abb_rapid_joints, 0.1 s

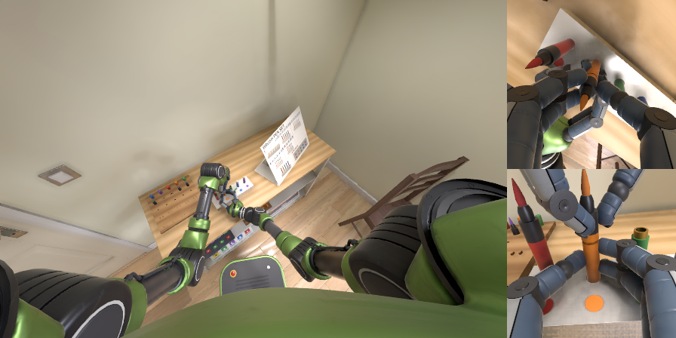R joints -28 2 53 120 -48 -40, 521 89 66, 88 46 -11, 46 -89 0, 8, tips 0 -12 145, 12 13 146, -12 12 145. L joints -16 8 92 7 -69 164, 531 88 111, -12 9 -99, 85 -50 -15, 9, tips 0 13 146, 12 -13 147, -12 -14 147. Torso joints 747. Base. Camera 102 -11 939, 54 -8 -84, -15 -99 0
T_ROB_R: MoveAbsJ [-27.5,2.1,53.0,119.9,-48.0,-40.4], vmax, fine, tool0;
T_ROB_R: g_MoveTo 7.8;
T_ROB_R: Set_thumb [0.0,-12.3,144.8];
T_ROB_R: Set_index [11.5,12.8,145.5];
T_ROB_R: Set_middle [-11.5,12.5,145.3];
T_ROB_L: MoveAbsJ [-15.8,7.6,92.2,7.3,-68.9,164.0], vmax, fine, tool0;
T_ROB_L: g_MoveTo 9.4;
T_ROB_L: Set_thumb [0.0,13.3,145.6];
T_ROB_L: Set_index [11.5,-12.7,147.0];
T_ROB_L: Set_middle [-11.5,-13.7,146.7];
Set_torso [747.1];
Set_base [0.0,0.0,0.0];

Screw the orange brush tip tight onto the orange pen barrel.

T_ROB_R: g_MoveTo 0.0;
T_ROB_R: Set_thumb [0.0,8.5,135.1];
T_ROB_R: Set_index [11.5,-7.1,136.0];
T_ROB_R: Set_middle [-11.5,-6.7,135.9];
T_ROB_L: MoveAbsJ [-16.1,7.6,92.2,6.9,-68.7,164.3], vmax, fine, tool0;
T_ROB_L: g_MoveTo 5.7;
T_ROB_L: Set_thumb [0.0,10.5,144.1];
T_ROB_L: Set_index [11.5,-11.0,146.3];
T_ROB_L: Set_middle [-11.5,-11.4,145.3];
Set_base [-0.1,-0.2,0.0];
